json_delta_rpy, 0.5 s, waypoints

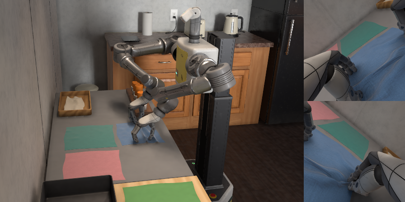R 421 181 19, 1 -1 -100, 100 0 1, 0, tips 17 40 135, 26 54 136, 10 57 137, -11 52 132. L 415 371 16, 4 0 -100, -100 0 -4, 51, tips 14 -21 133, 25 -88 135, 6 -89 135, -11 -89 131. Base. Camera 728 1896 853, -21 -90 -38, -98 21 3

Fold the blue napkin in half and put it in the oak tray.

{"right": {"position": {"x": 0.1, "y": 0.2, "z": -1.1}, "rotation": {"roll": -0.1, "pitch": -0.1, "yaw": 0.0}, "thumb": {"thumb_x": 6.0, "thumb_y": 45.0, "thumb_z": -24.0}, "index": {"index_x": -7.5, "index_y": -23.6, "index_z": -11.9}, "middle": {"middle_x": -4.8, "middle_y": -15.7, "middle_z": -8.6}, "ring": {"ring_x": 0.0, "ring_y": -0.1, "ring_z": 0.0}}, "left": {"position": {"x": -2.7, "y": 1.0, "z": -0.7}, "rotation": {"roll": -0.2, "pitch": -0.6, "yaw": 0.0}, "grip": 0.67, "thumb": {"thumb_x": -2.6, "thumb_y": 16.6, "thumb_z": 0.2}, "index": {"index_x": 0.2, "index_y": -1.4, "index_z": 0.0}, "middle": {"middle_x": 0.1, "middle_y": -0.9, "middle_z": 0.1}, "ring": {"ring_x": 0.0, "ring_y": -0.6, "ring_z": 0.0}}, "base": {"forward": -0.1, "left": -0.1, "turn_left": 0.0}}
